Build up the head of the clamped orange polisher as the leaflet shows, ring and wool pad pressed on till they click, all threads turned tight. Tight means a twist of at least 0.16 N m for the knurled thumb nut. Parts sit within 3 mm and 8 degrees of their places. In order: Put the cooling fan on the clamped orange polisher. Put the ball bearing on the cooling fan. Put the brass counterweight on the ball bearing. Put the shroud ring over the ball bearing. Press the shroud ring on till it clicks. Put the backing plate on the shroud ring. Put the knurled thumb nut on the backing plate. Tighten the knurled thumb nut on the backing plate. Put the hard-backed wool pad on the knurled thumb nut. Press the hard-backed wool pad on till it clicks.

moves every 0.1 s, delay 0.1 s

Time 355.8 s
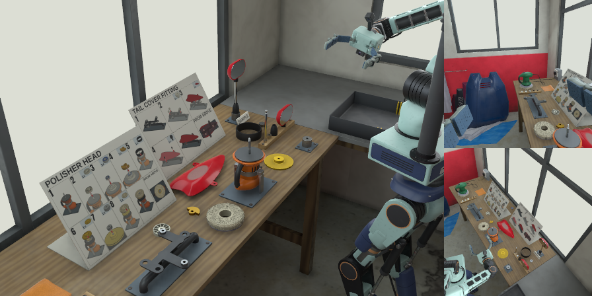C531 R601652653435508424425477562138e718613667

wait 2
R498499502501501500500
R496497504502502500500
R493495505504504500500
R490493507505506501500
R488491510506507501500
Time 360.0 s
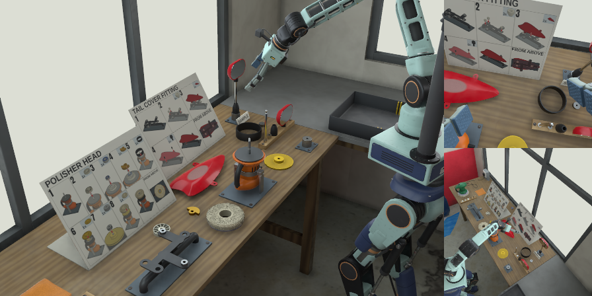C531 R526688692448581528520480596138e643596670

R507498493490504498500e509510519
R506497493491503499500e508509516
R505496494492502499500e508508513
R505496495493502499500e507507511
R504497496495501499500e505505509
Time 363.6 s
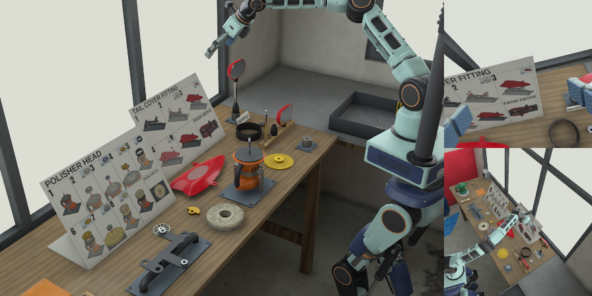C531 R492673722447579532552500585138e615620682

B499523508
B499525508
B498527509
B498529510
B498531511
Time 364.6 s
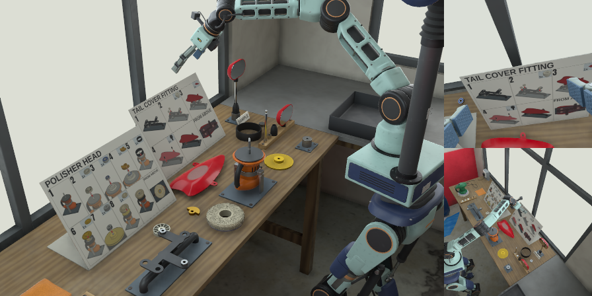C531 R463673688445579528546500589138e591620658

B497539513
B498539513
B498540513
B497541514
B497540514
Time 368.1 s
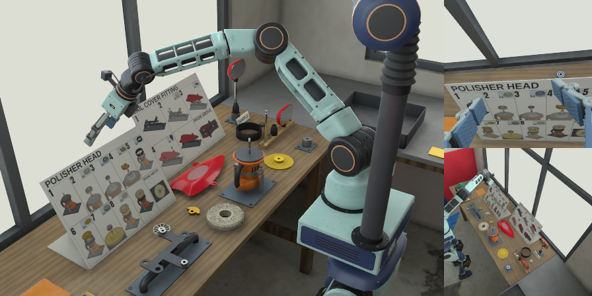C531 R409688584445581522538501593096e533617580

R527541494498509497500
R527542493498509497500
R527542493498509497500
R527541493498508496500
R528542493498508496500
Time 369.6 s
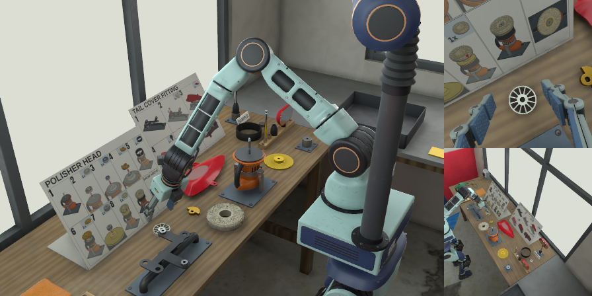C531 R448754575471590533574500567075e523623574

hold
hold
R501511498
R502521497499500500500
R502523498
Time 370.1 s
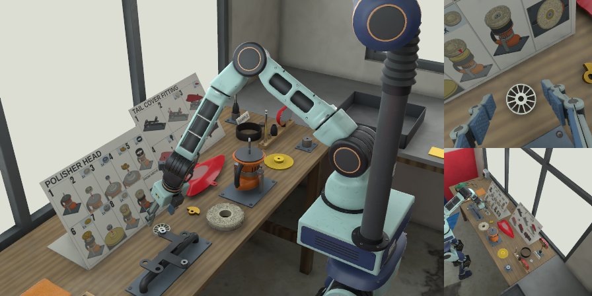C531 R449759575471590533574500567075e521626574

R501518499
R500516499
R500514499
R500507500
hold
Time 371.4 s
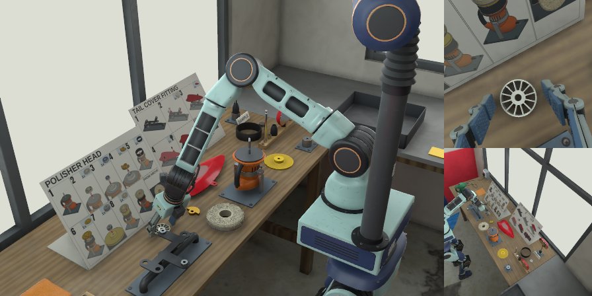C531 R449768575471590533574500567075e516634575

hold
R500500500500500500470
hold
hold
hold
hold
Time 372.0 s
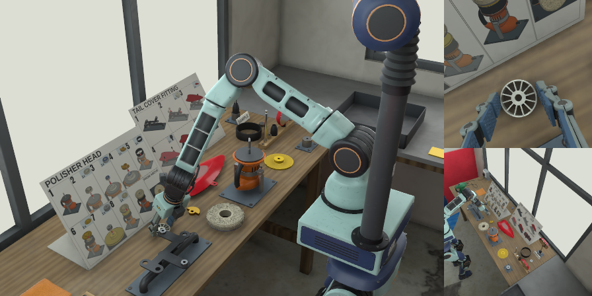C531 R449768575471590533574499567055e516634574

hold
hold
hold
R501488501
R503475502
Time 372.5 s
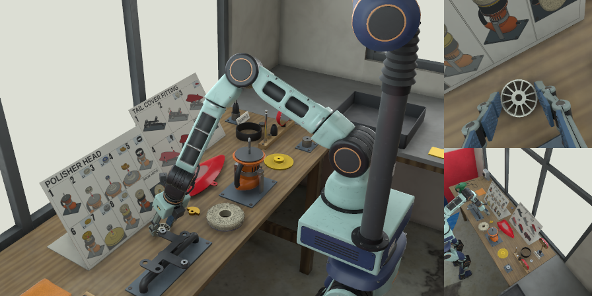C531 R449768575471590533574499567054e516634574

R511466508
R519463515
R527463522
R531467524
R532470525499501499500e537470505
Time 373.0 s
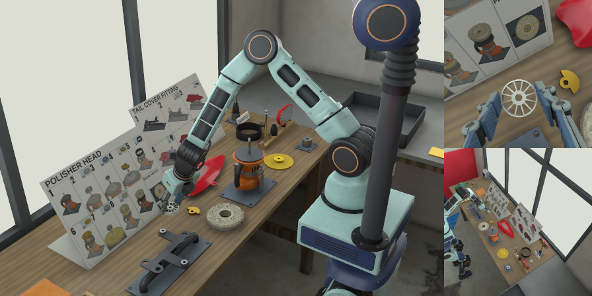C531 R458749583470590533574500567054e528618575

R533469525e538471502
R533469525500501500500e539471497
R533469526
R533469526500501499500
R533469526
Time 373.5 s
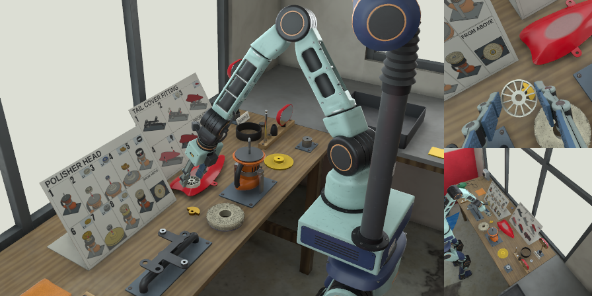C531 R478730598470590533575500566054e553599573

R532470525
R532469526500501500500
R532469525
R533469525
R533469525
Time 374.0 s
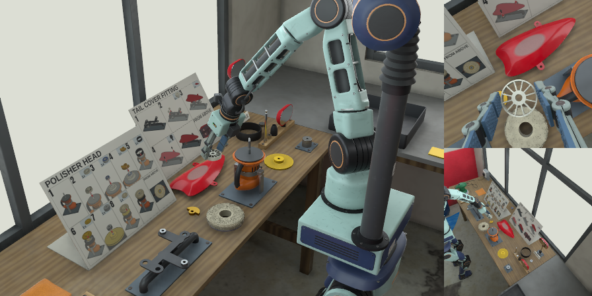C531 R493715611471590533575500566054e570591567

R532469526500501499500e534492487
R532469526
R533470526
R533469526
R533473525
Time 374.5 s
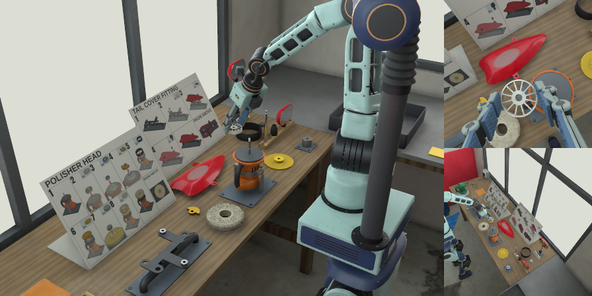C531 R510698625471590534576500565054e587586558

R530492523500501500500e524504506
R524514519e523510523
R514532512500501500500e511511528
R505540504
R499534499
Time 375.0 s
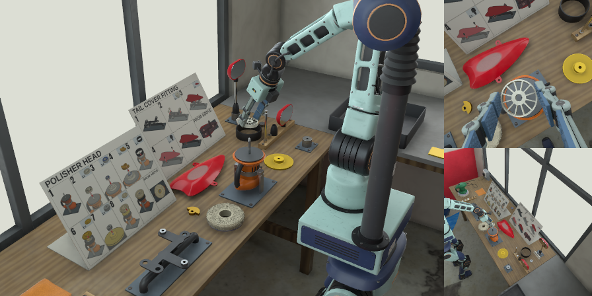C531 R522702635471590533577501564054e599589564

R499523498
R501511499
R501504500
hold
R500500500
hold
R500502501
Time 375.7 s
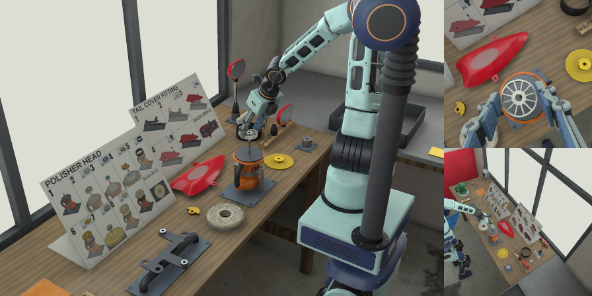C531 R522711634472590534577500564054e594591569

R500504502
R499505503
R499505502
R500506501
R500506501
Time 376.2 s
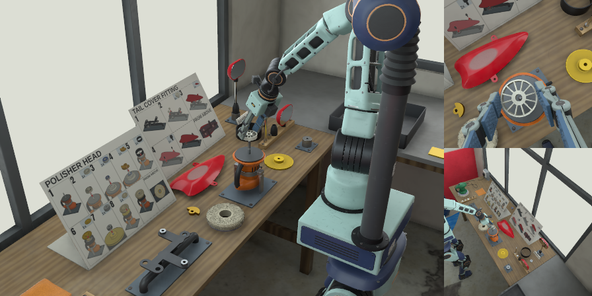C531 R522713635472590534577500564054e593591571

R500505501
R500505500
R500506499
R500506499
R500505500
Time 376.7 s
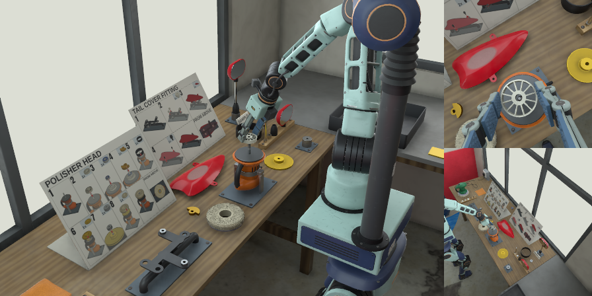C531 R522716635472590534577500564054e591592572

R500505500
R500505500
R500506500
R499506500
R499505500
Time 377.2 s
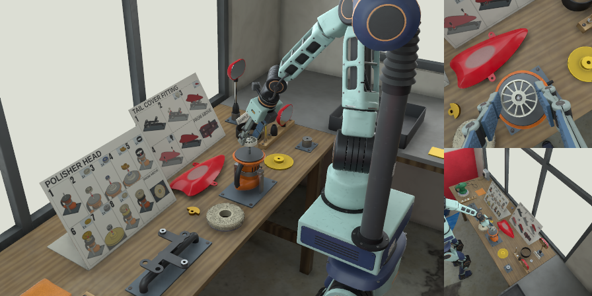C531 R522719635472590534577500564054e589593574

R499505500
R500506500
R500506500
R500505500
R499505500
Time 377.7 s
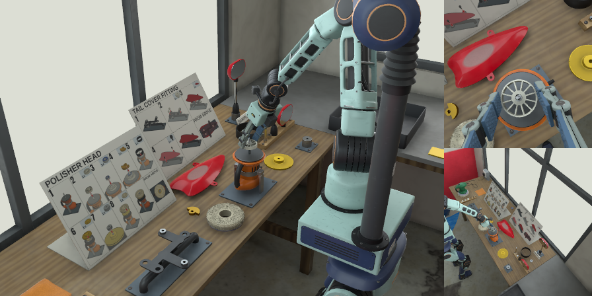C531 R522722635471590534577500564054e587593575

R499506500
R500506500
R500506500
R500506500
R500506500
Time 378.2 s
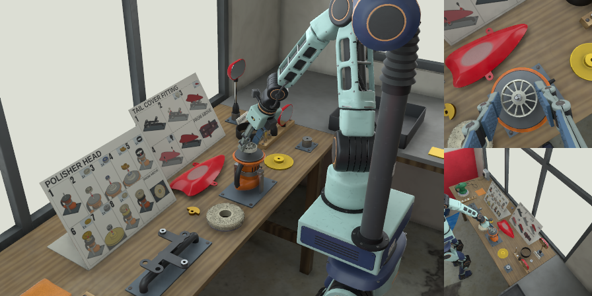C531 R522725635471590534577500564054e583594576

R499505499
R499505500
R500506500
R500506500
R500505500
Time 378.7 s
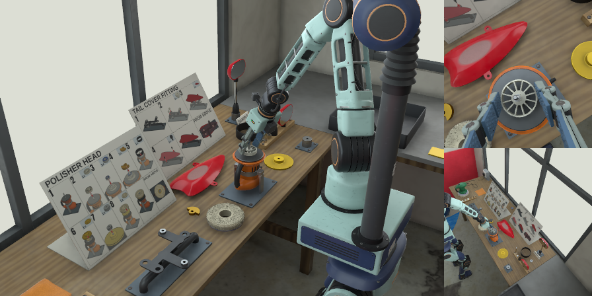C531 R522728635472590534577500564054e580594577

R500505500
hold
R500500500
hold
hold
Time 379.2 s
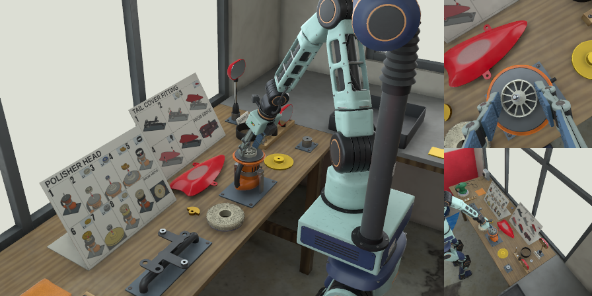C531 R522729635472590534577500564054e577594576

hold
hold
hold
R500500500500500500517
hold
hold
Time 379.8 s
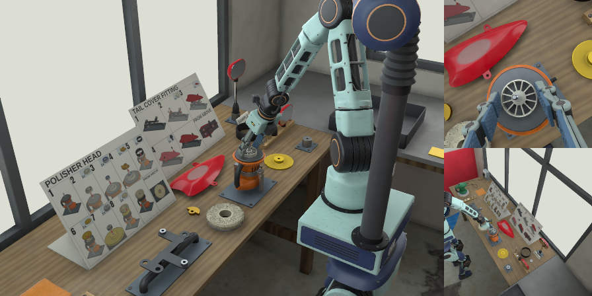C531 R522729635472590534577500564059e578594577

hold
hold
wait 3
R500488500
R500475500500500500475
R501462501
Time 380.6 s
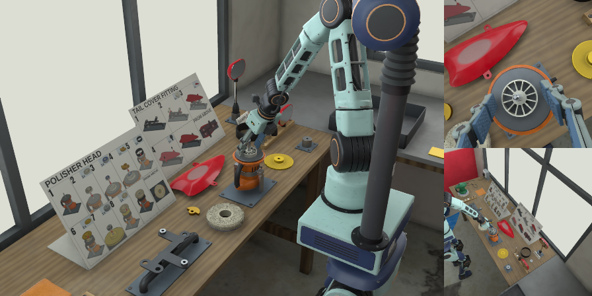C531 R522728635472590534577500564072e581594576

R499455501499502500500
R496452501498505499500
R489454500496508498500
R472469499496510498500
R456482499496511498500
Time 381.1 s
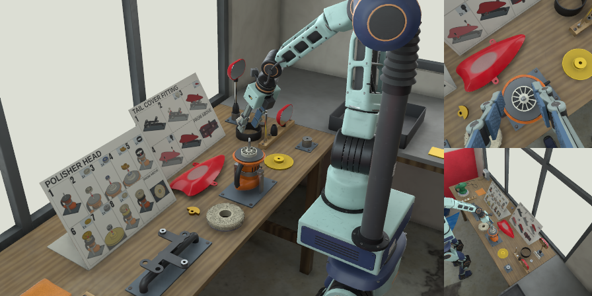C531 R520704635476591534581500558047e593590567

R449491499496511498500
R449492499496511499500
R450492498496511499500
R449492498496510499500
R449492498497510499500
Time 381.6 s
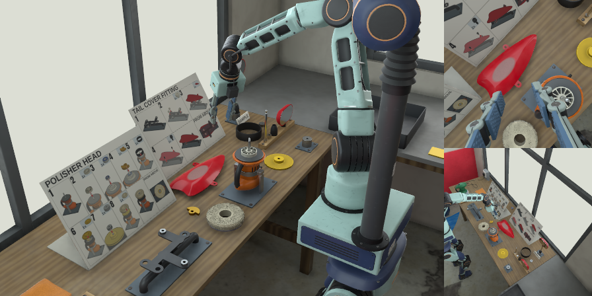C531 R495697634485594529591501540047e577595578

R450492498497511499500
R450492497497510499500
R450493498497510499500
R451493498497510499500
R455493498497509499500
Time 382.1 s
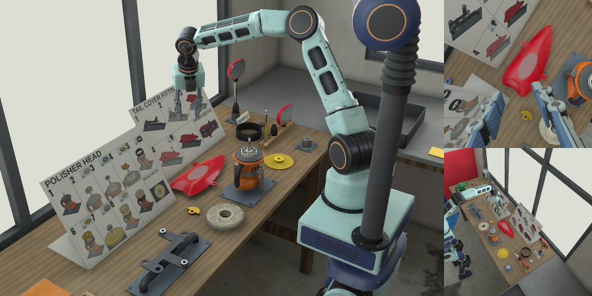C531 R467693632494597524598501522047e554609587

R465494499498507500500
R476496500499505500500
R489497501
R496499500
hold
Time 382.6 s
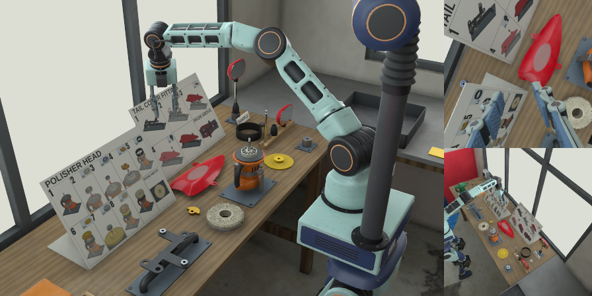C531 R451691631499598520599499510047e535621587

hold
B501500500
B507503501
B518509502
B531516503
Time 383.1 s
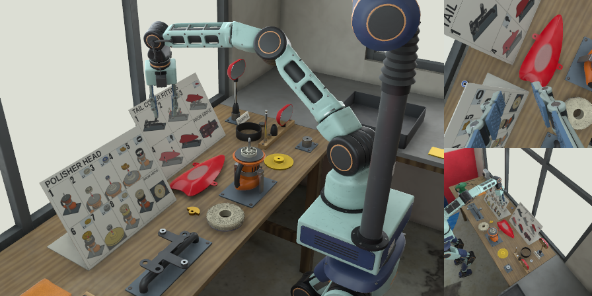C531 R451690631498598520599500511047e535621588

B541521504
B549525505
B553527506
B554527506
B551526506
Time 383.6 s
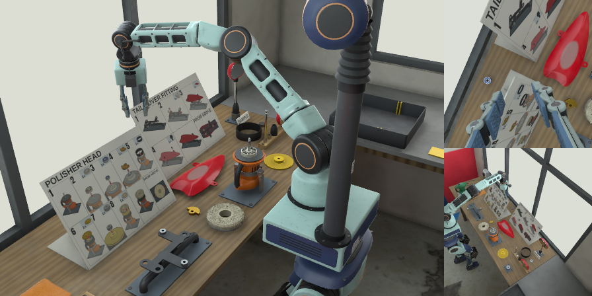C531 R423690631497598520599500512047e509621590

B545523505
B536518504
B525512502
B513506501
hold
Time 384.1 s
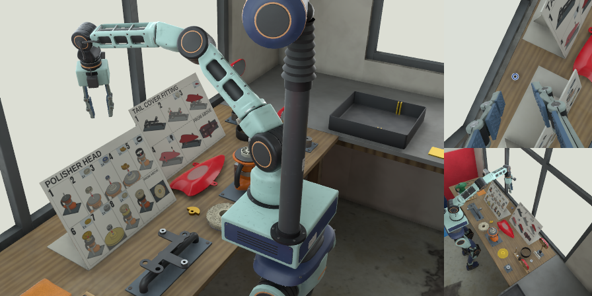C531 R396691632498598520599500514047e482621591

hold
hold
hold
hold
hold
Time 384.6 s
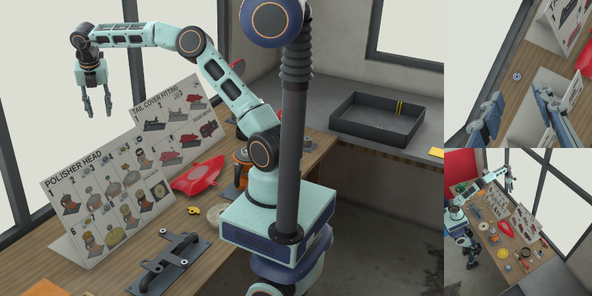C531 R396691632497598520599500514047e482621591

R498512502499500500500
R496525504498500500500
R494538506497500499500
R493544506497500500500
R493549505497500500500
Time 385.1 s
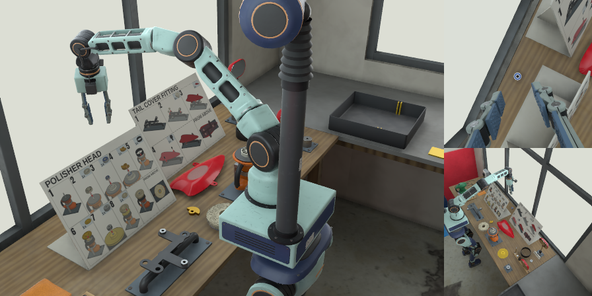C531 R394703634498599517599499514047e478629595

R495549505497500500500
R496548504498500500500
R497547503499500500500
R498546501
R499546500
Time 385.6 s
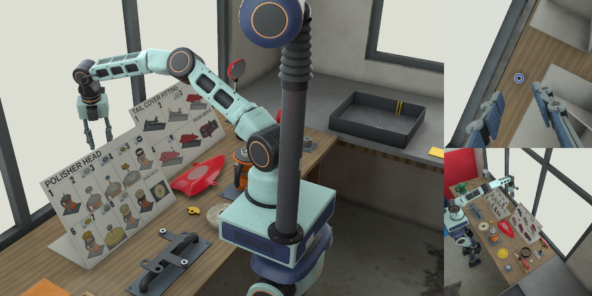C531 R392726636499599513599499513047e474641599

R500545500
R500545500
R500541500
R500533500
R500527500
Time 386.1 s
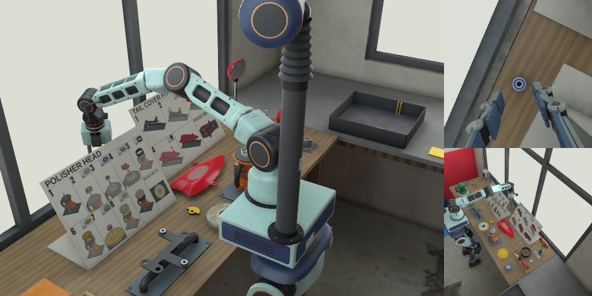C531 R391751636499599513599499513047e471653601

R500521500
R500511500
hold
hold
R500499501499500500500
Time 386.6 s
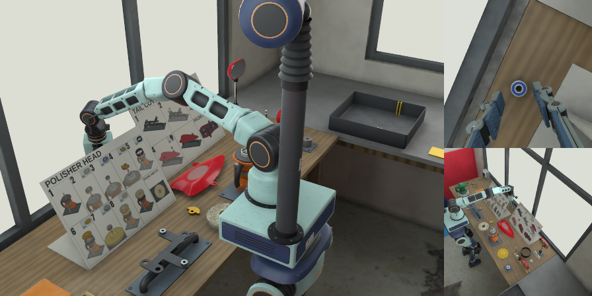C531 R391760636499599513599499513047e470658601

hold
R500500500
hold
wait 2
R501501499
hold
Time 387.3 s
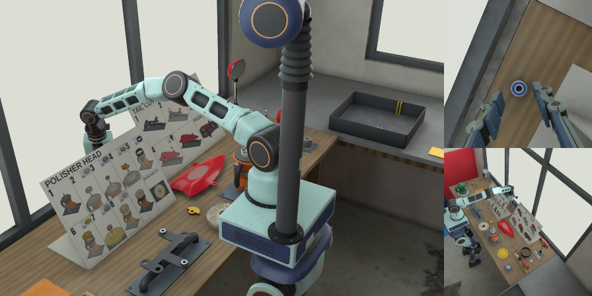C531 R391759636499599512599500513047e470658601

hold
hold
R500506503
R500513504
R501516503
